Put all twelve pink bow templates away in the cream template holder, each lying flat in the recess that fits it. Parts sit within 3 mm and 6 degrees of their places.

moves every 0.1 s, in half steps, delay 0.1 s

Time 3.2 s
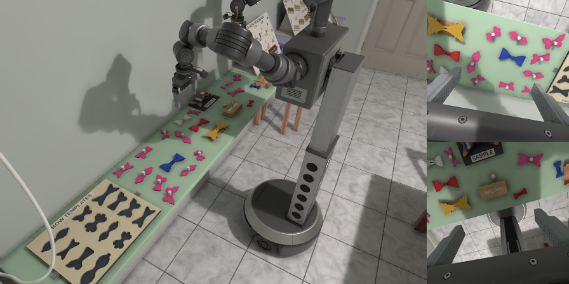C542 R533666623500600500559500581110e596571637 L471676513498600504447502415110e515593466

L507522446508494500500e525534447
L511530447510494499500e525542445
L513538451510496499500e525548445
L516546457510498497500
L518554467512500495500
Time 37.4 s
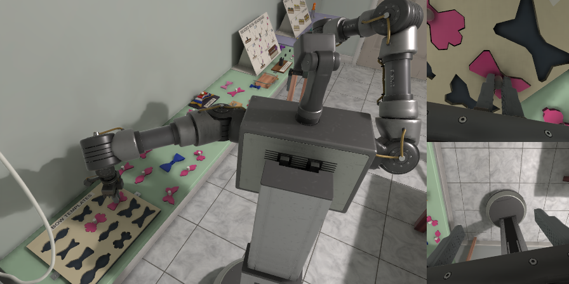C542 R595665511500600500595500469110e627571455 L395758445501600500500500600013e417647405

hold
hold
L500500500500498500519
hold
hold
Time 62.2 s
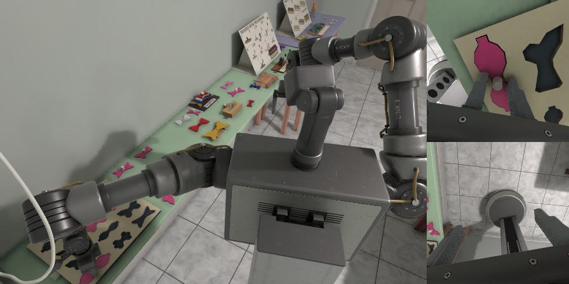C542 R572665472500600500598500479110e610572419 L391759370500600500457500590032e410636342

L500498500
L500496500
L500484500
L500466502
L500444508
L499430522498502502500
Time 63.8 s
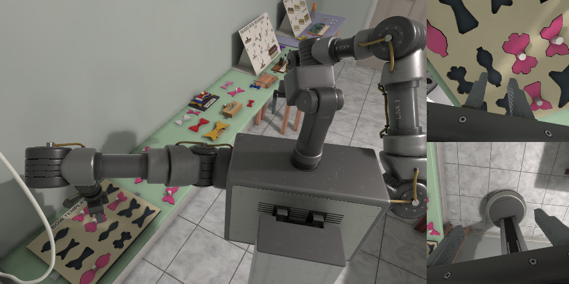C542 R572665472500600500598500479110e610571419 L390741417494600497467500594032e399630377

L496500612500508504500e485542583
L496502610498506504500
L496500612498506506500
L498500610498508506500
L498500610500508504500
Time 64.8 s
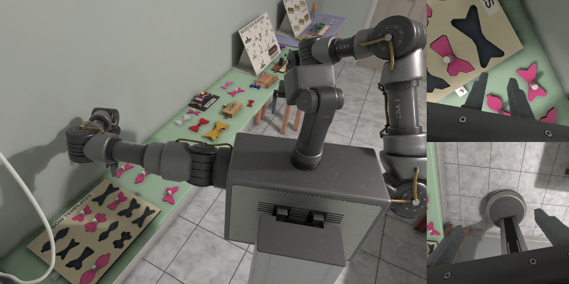C542 R572665472500600500598500479110e610571419 L389741473487599496479501598032e401651420

L497530590500506504500
L498542568500504504500
L496546540500504504500
L495538516
L496522502
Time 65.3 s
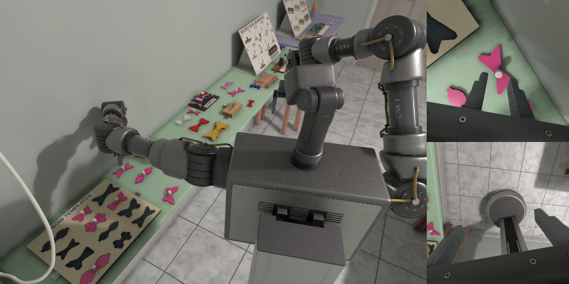C542 R572665472500600500598500479110e611571419 L389751494484599496484501599032e413663442

hold
hold
hold
L500508500
L500518498
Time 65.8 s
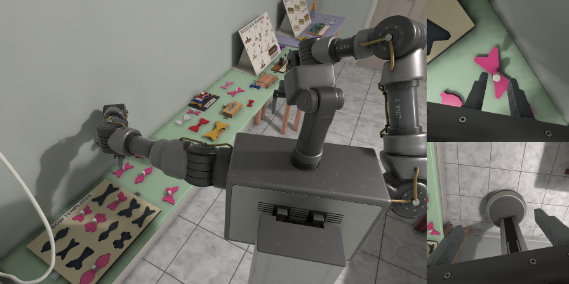C542 R572665472500600500598500479110e610571419 L389752495483599497484500599032e413664442

L500528498
L502532500
L502528500
L500520500500500502468
L500510500
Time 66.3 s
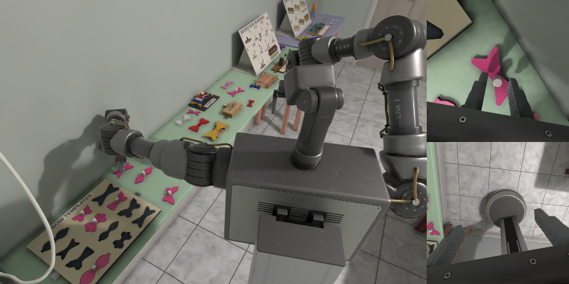C542 R572665472500600500598500479110e610571419 L389759494483599497484500599032e414667443

hold
hold
hold
L500500500
hold
hold
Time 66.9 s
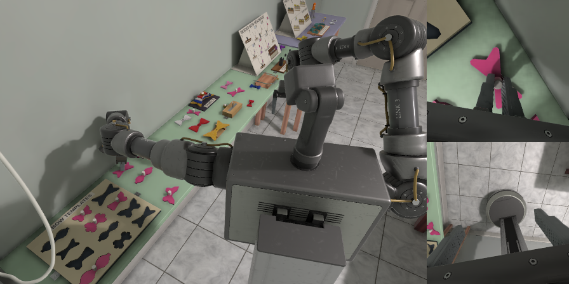C542 R572665472500600500598500479110e610571419 L389761495482598497484500599013e415668443

hold
L500484500
L500462498
L504436494
L509416483500498500500
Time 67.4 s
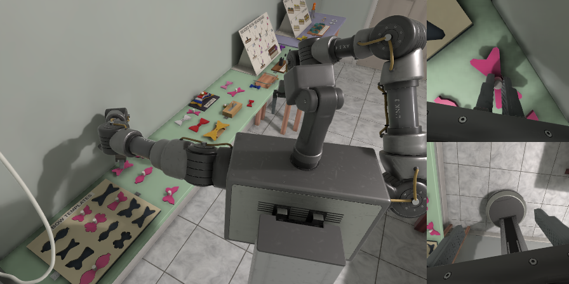C542 R572665472500600500598500479110e610571419 L389756494482598497484500599013e414666442

L522416461500496500500
L533430438500496500500
L545456417500496500500
L553480405498494500500
L556494397498494498500
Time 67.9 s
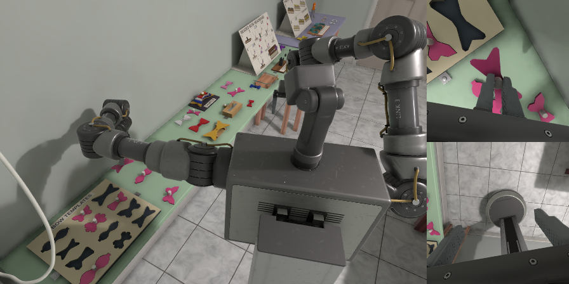C542 R572665472500600500598500479110e610571419 L397739480481598497481499598013e404655428

L556500399500494498500
L558500397500494498500
L558500397500494498500e487470441
L558502397498494498500e489478447
L556502397498494498500
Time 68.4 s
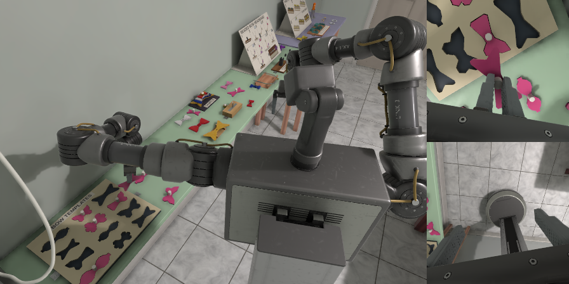C542 R572665472500600500598500479110e610572419 L411738453481598497476499597013e398645410

L556504399500494500500
L556512399500494500500
L549526413498494498500
L540538430498496498500
L524544457
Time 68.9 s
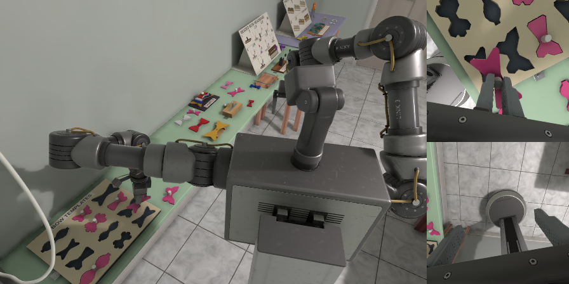C542 R572665472500600500598500479110e610571419 L425743427481598495471499596013e397641401

L509538481500498500500
L502524496
hold
hold
hold
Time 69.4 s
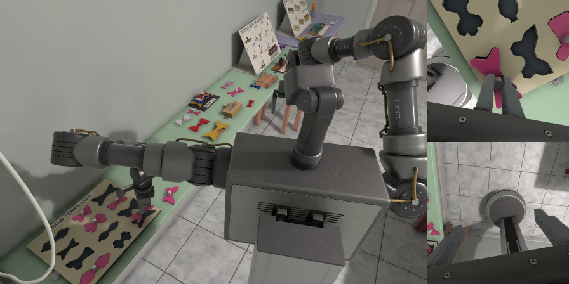C542 R572665472500600500598500479110e610571419 L426749425481598495470499595013e397643403

hold
L500520500500500498500
L500540500498500498500
L500538500
L502526500
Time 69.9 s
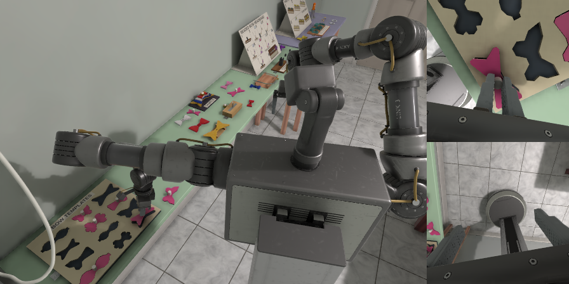C542 R572665472500600500598500479110e610571419 L426754425482598494470500595013e397644405

L502516498
L502512498
L502510500
L500508500
L500506500
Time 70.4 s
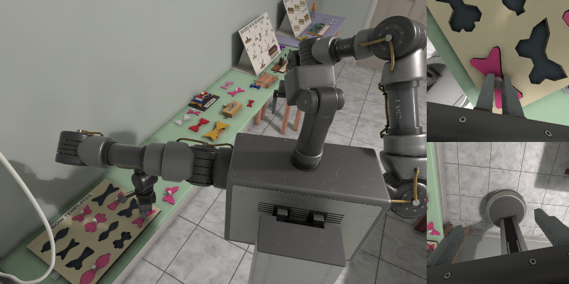C542 R572665472500600500598500479110e610571419 L426758425482598494470500595013e398647408

L500502500
hold
hold
L500500500500500500519
hold
hold
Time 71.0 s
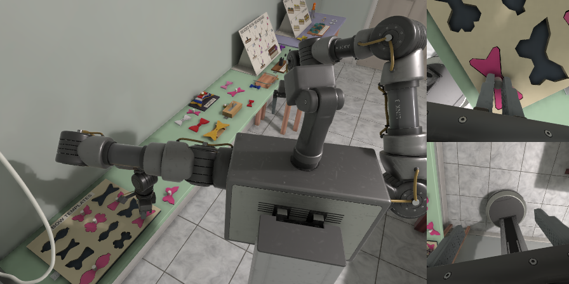C542 R572665472500600500598500479110e610571419 L426758425482598494470500595018e398647408

hold
L502496500
L502484500
L500470500500502500500
L502452504500508498500
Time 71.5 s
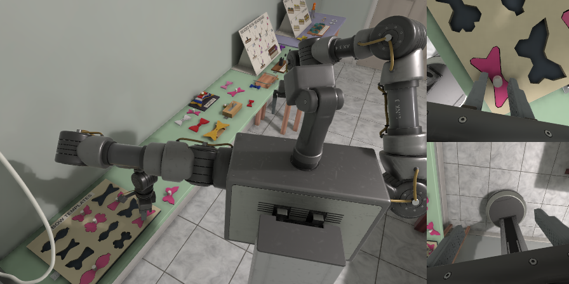C542 R572665472500600500598500479110e610571419 L426755425482598494471500596032e397646407

L509438512502514496500
L521440525502520494500
L534450542502526494500
L543468556502532492500
L548482565499534490500
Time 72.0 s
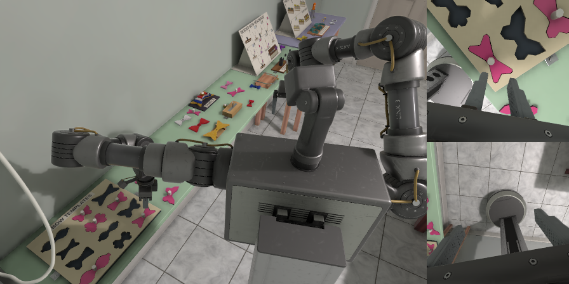C542 R572665471500600500598500479110e610571419 L432742433487599499490500600032e397643405

L552494567499534490500
L552500567499534490500
L552510565499534490500
L550520561500532492500
L541534552500528492500
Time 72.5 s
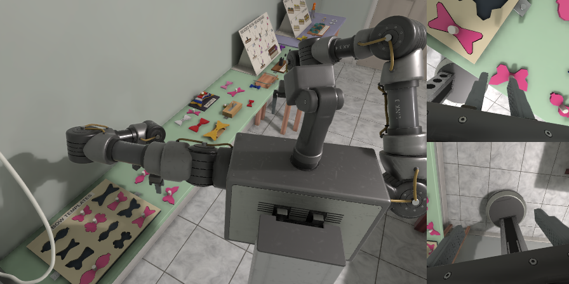C542 R572665472500600500598500479110e610571419 L446743450496600501521500598032e401653420

L532544540500526494500
L517544521500518496500
L506536508500512496500
L500518500500506498500
hold
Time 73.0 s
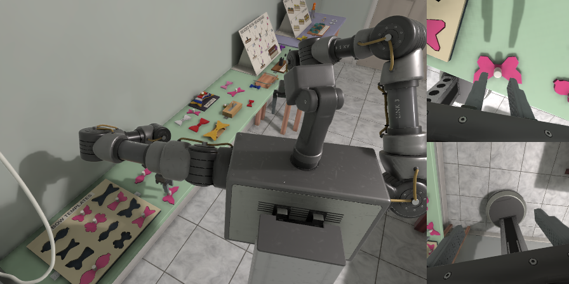C542 R572665472500600500598500479110e610571419 L450752455500600500535500594032e404659426

hold
L500500500
L500502500
L500508500
L500518500
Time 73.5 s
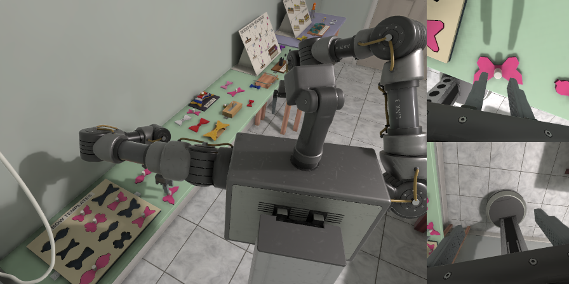C542 R572665472500600500598500479110e610571419 L450753455500600500536500593032e404659426

L500528500
L500532500e505506510
L500528500
L502520502500500500468
L502512498
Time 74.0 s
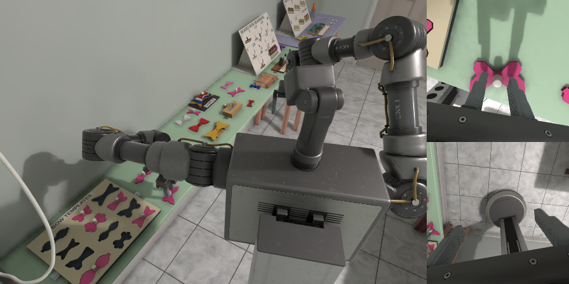C542 R572665472500600500598500479110e610571419 L451760455500600500536500593032e405661428

hold
L500500500
hold
hold
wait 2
L500484500
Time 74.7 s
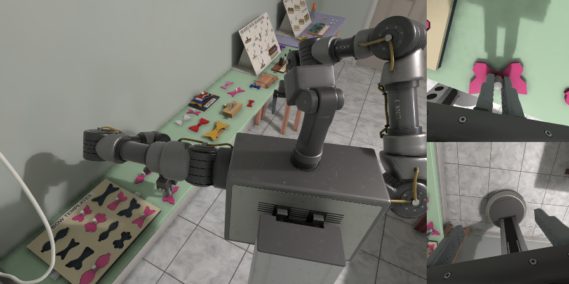C542 R572665472500600500598500479110e611571419 L451761455500600500536501593013e405662428

L500468500
L500456498500494500500
L498452498500486500500
L496456498500476500500
L494462496498466500500
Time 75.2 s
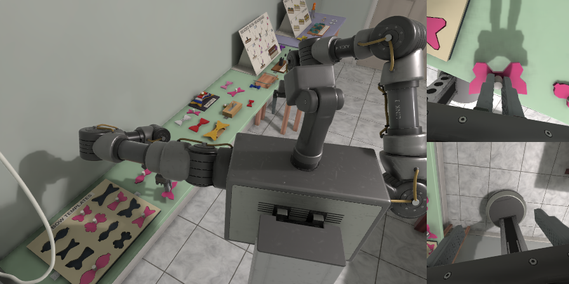C542 R572665472500600500598500479110e610571419 L450751455500600500529500596013e404658426

L492468494498462500500
L488472493500462500500
L486476493500462500500
L485478491500464500500
L483480491500464500500
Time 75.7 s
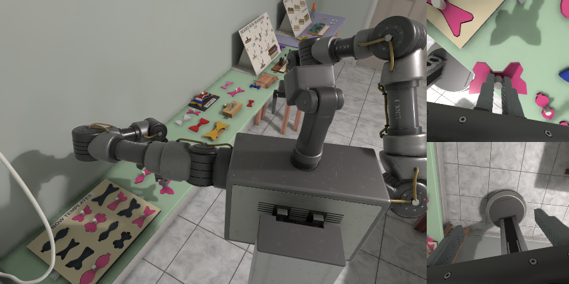C542 R572665472500600500598500479110e610572419 L447743453500600499492501600013e401653421

L481482489500462500500
L479484489500462500500
L479488489500462500500
L479490487500462500500
L477492487500462500500
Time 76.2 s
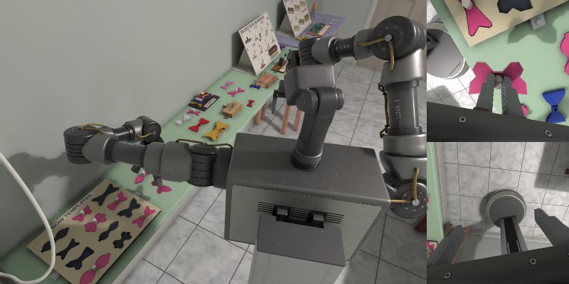C542 R572665472500600500598500479110e610571419 L441740451500600500458500591013e399649414

L477494487500464500500
L477496487500462500500
L479496489500462500500
L479498489498464500500
L479498487500464500500
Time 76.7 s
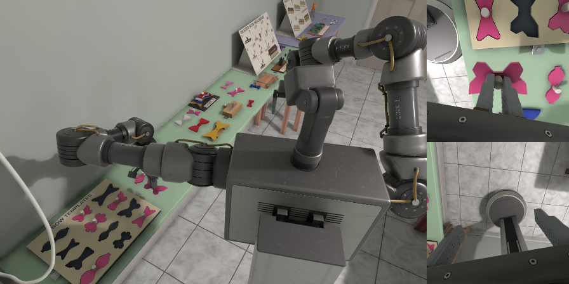C542 R572665472500600500598500479110e611571419 L435738448500600499430501572013e398645408

L477500487500462500500
L477500487500462500500
L479498487500462500500e497496474
L479498487500464500500e499496476
L477500489500464500500
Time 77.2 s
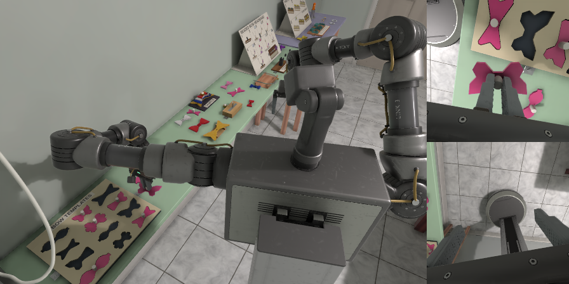C542 R572665472500600500598500479110e611571419 L430738445501600500412501547013e397642403

L477500487500462500500
L479500489500462500500
L477500487500462502500
L477500487500462502500
L477500487500464500500
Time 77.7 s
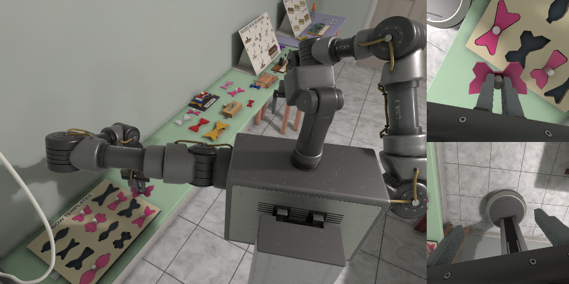C542 R572665472500600500598500479110e610572419 L424739442500600500401500514013e397640397

L479502487500464500500
L477504487500462500500
L477504487500462500500
L477506487500464500500
L477508487500464500500
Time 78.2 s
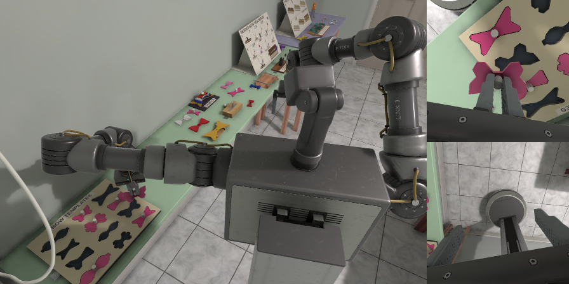C542 R572665472500600500598500479110e611572419 L418739439501600500402500480013e397637393

L477510487500462500500
L477514487500462500500e499500484
L479518489500462500500e499508490
L483522491500464500500
L488524493500466500500
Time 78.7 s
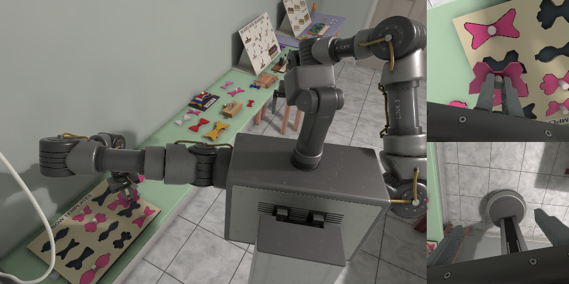C542 R572665472500600500598500479110e611571419 L412743436501600500415501448013e397637389

L492524494500470502500
L498520498500476502500
L500514500502484500500
L502508500
L500502500500498500500
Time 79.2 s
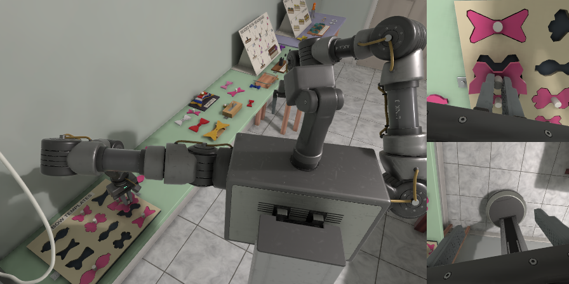C542 R572665472500600500598500479110e611572419 L410749435500600500428501430013e397638391

hold
hold
L502520500
L502538498
L502538498
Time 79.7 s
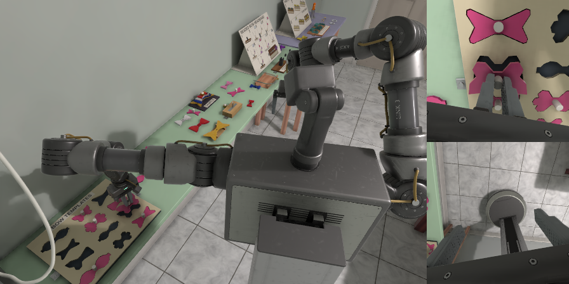C542 R572665472500600500598500479110e610572419 L411752435500600500428500430013e396639392

L502524500
L500516498
L500512498
L502510500
L502510500
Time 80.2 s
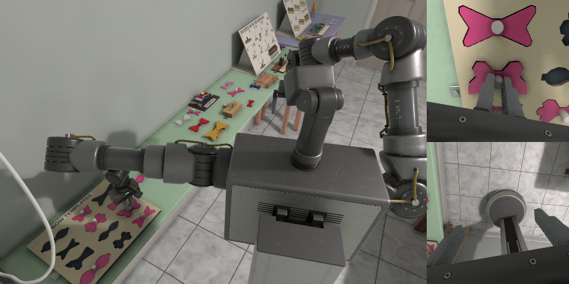C542 R572665472500600500598500479110e611572419 L411758435500600500428500430013e396642396

L500506500500498500500
hold
hold
hold
L500500500500500500519
hold
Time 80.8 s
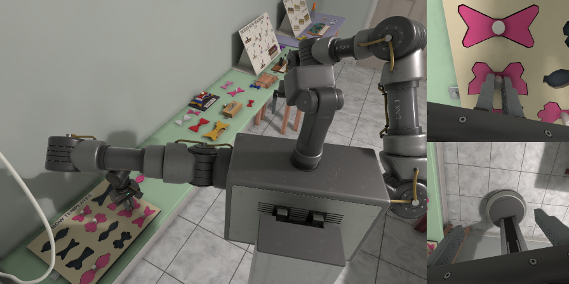C542 R572665472500600500598500479110e611572419 L411759435500600500429500430013e396642397

hold
hold
L502490498
L502476500
L500456504500504500500
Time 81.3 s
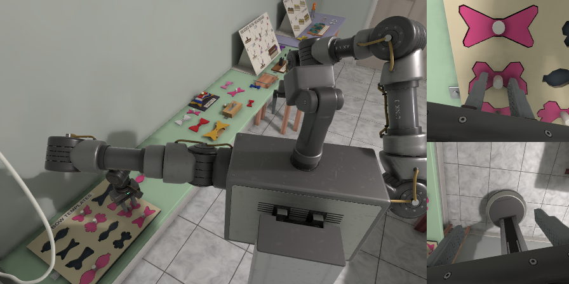C542 R572665472500600500598500479110e610572419 L411756435500600500429500430032e396641395

L503438512500510500500
L504434530500516500500
L507442556500520500500
L508460580500526500500
L510480600498530500500
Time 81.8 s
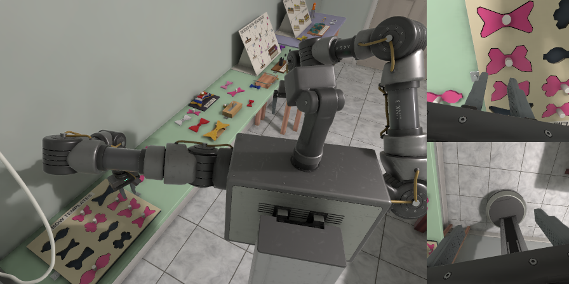C542 R572665471500600500598500479110e610572419 L412742445500600501419501441032e397639396

L510492610498532500500
L510498610500534500500
L510504608500534502500
L512510605500532502500
L511524596500530502500
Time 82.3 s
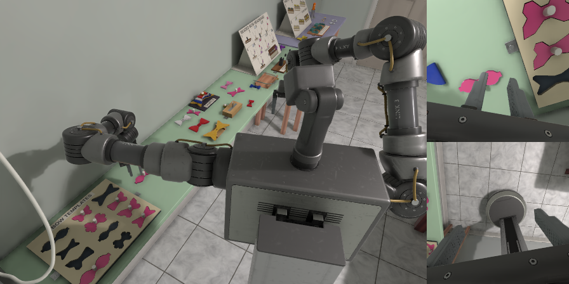C542 R572665472500600500598500479110e610572419 L415741471500600500406500466032e399649415

L506540576502526502500
L503550550502520500500e521524551
L501544522500512500500
L500528508502506502500
L500512498
